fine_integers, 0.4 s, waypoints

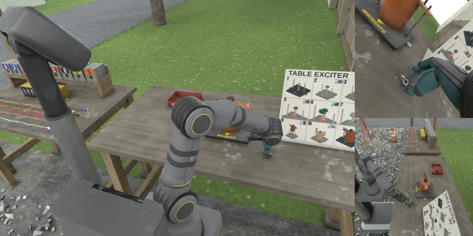R 451 -209 853, 0 0 -100, 100 1 0, 32, tips 12 17 105, 20 61 106, 6 61 105. Base. Camera -334 -270 1532, 73 41 -54, 41 -90 -13
45060,-20907,85294,22129,22262,37,3166,1247,1707,10454,1987,6137,10570,557,6129,10545,0,0,0

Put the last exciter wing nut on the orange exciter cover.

45111,-20846,83277,22206,22229,-4,3177,1260,1681,10456,1984,6143,10567,554,6136,10541,-81,-13,-3
